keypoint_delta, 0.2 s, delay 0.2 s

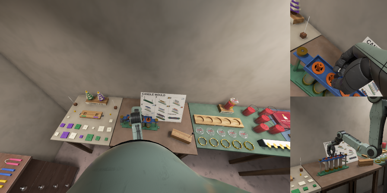R -82 810 426, -1 100 3, -4 -3 100, 18, tips 19 38 149, 31 74 150, 8 76 150, -13 50 74. Base. Camera 998, 0 78 63, 100 0 0

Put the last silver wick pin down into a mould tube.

R503476499500500505500501496t500501500i500500500m501498500r500499505 B500500500
